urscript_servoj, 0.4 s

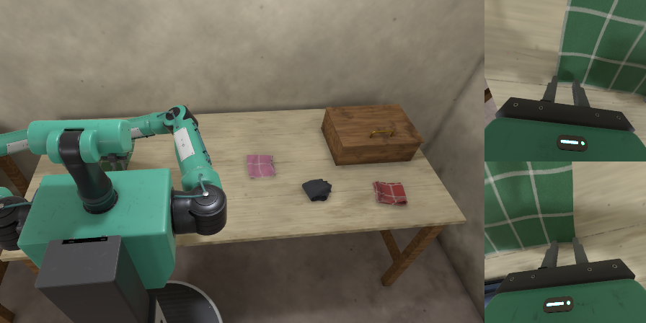R joints 89 -9 -117 64 -79 65 -106, 599 145 30, 0 0 -100, -6 -100 0, 30. L joints 86 51 -110 89 -92 67 -144, 616 354 27, 0 -1 -100, -5 -100 1, 30. Torso joints 629. Base. Camera -442 -264 1169, 67 -10 -74, -11 -99 3
servoj([1.5451, -0.1574, -2.0396, 1.1104, -1.3838, 1.1425, -1.8419]) # right
rq_move(186) # right
servoj([1.5017, 0.8972, -1.9177, 1.5560, -1.6077, 1.1630, -2.5171]) # left
rq_move(185) # left
set_torso([0.629])
set_base([0.000, 0.000, 0.0000])

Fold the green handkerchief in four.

servoj([1.5190, -0.1637, -2.0501, 1.0919, -1.3976, 1.1272, -1.8458]) # right
servoj([1.4768, 0.8876, -1.9207, 1.5386, -1.6196, 1.1387, -2.5180]) # left
